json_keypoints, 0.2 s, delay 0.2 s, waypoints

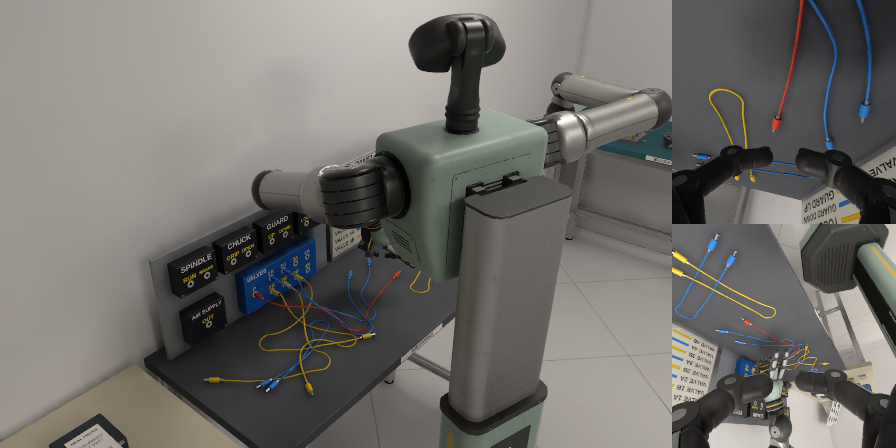R 345 -495 333, 8 57 -82, -99 14 0, 16, tips 0 -18 129, 23 101 130, 0 16 131, -23 102 129. L 491 -136 126, 18 -33 -93, 81 58 -5, 17, tips 0 18 129, 23 -103 129, 0 -16 130, -23 -102 130. Base. Camera -783 777 1077, 76 -45 -47, -52 -85 -2
{"right": {"points": [335.3, -563.5, 431.7, 362.7, -497.9, 333.4, 326.9, -492.8, 333.5], "thumb": [0.0, -17.7, 128.7], "index": [23.0, 101.3, 130.4], "middle": [0.0, 16.2, 131.0], "ring": [-23.0, 102.4, 129.5]}, "left": {"points": [469.1, -95.9, 236.9, 505.5, -125.3, 124.9, 475.8, -146.6, 126.8], "thumb": [0.0, 18.0, 128.7], "index": [23.0, -102.8, 128.9], "middle": [0.0, -16.3, 130.4], "ring": [-23.0, -102.1, 129.7]}, "base": [0.0, 0.0, 0.000]}

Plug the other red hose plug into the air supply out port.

{"right": {"points": [334.3, -563.6, 431.4, 362.6, -497.9, 333.3, 326.0, -492.5, 333.3], "thumb": [0.0, -18.5, 128.7], "index": [23.0, 102.8, 129.3], "middle": [0.0, 16.2, 130.9], "ring": [-23.0, 101.4, 130.4]}, "left": {"points": [470.2, -101.0, 233.5, 506.5, -130.4, 121.6, 477.0, -151.6, 123.5], "thumb": [0.0, 18.6, 128.6], "index": [23.0, -102.8, 128.8], "middle": [0.0, -16.9, 130.4], "ring": [-23.0, -102.9, 129.2]}, "base": [-0.1, 0.0, 0.000]}
